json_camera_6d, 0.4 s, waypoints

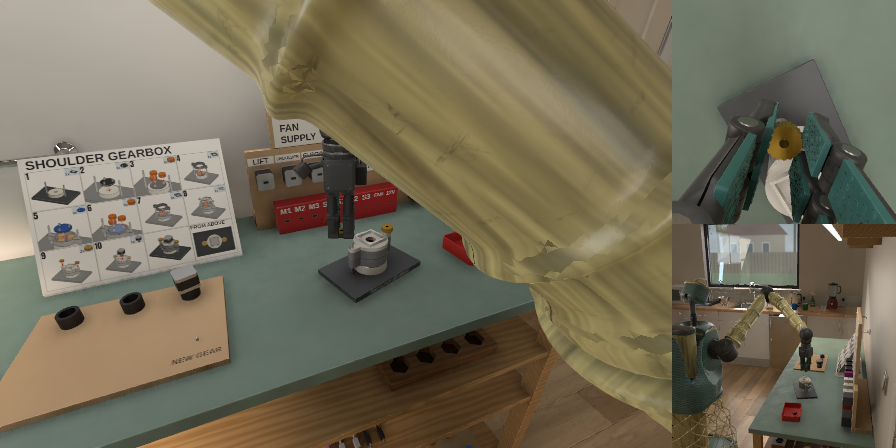R 11 5 649, 3 89 46, 8 -46 88, 21. Camera 1263, -3 -88 -47
{"arm": {"position": [0.011, 0.005, 0.649], "rotation": [-0.996, -0.016, 0.085, 0.083, -0.462, 0.883], "gripper": 0.021}}

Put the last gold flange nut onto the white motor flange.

{"arm": {"position": [0.032, 0.010, 0.652], "rotation": [-0.986, 0.107, -0.131, -0.166, -0.450, 0.878], "gripper": 0.015}}
